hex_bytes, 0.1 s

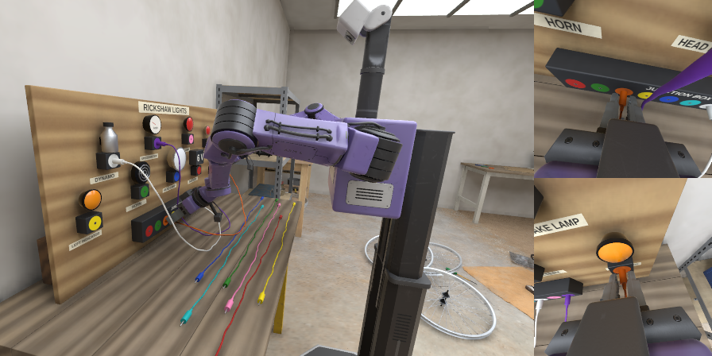R -217 251 1272, -75 64 16, 21 0 98, 19. L -300 349 828, -75 64 16, 21 0 98, 19. Base. Camera 435, 1 22 97, 100 -6 0

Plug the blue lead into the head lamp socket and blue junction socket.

8188007137AA7FC84ACCE7708047158427FA7C7CCE800800800
